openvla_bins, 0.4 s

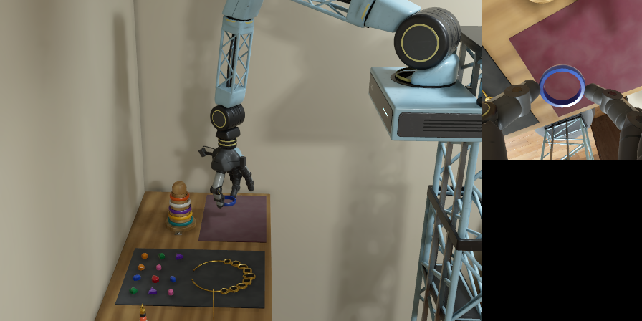R -44 117 2124, -1 92 39, 51 -33 79, 55, tips 0 -39 176, 30 103 172, 0 39 178, -30 103 172. Camera 1059, 0 -92 -39

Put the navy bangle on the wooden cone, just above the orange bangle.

72 86 127 128 126 126 67 128 128 128 128 128 128 128 128 128 128 128 128
